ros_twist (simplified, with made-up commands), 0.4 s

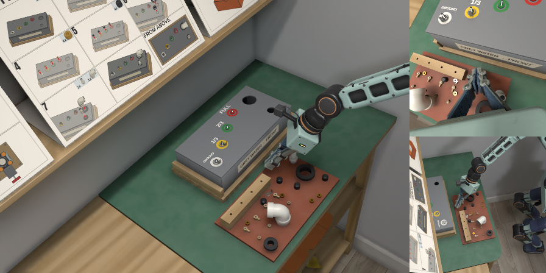R 611 217 852, 33 40 -85, 79 -62 2, 0. Base. Camera -103 726 1871, 64 -28 -71, -49 -87 -10

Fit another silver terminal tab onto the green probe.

twist: {linear: {x: -0.004, y: -0.018, z: 0.001}, angular: {x: 0.01, y: 0.00, z: 1.28}}
gripper: {position: 0.000}
cmd_vel: {linear: {x: 0.000, y: 0.000}, angular: {z: 0.000}}
